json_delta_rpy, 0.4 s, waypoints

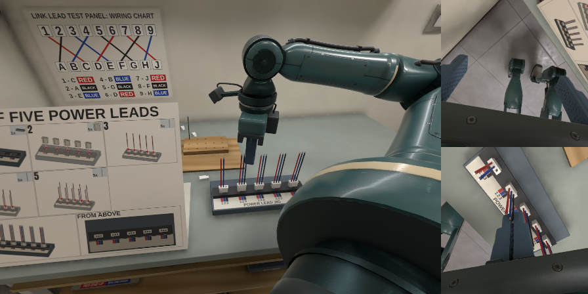R 295 -337 138, 0 0 -100, 54 -84 0, 1. L 460 233 269, 0 0 -100, 0 -100 0, 110. Base. Head -43 35. Camera 94 -60 404, 60 -55 -58, -68 -73 0

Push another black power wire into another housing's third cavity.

{"right": {"position": {"x": 0.0, "y": 0.1, "z": -5.4}, "rotation": {"roll": -0.1, "pitch": 0.1, "yaw": 0.0}, "grip": 0.11}, "left": {"position": {"x": -0.1, "y": 0.0, "z": -0.1}}}
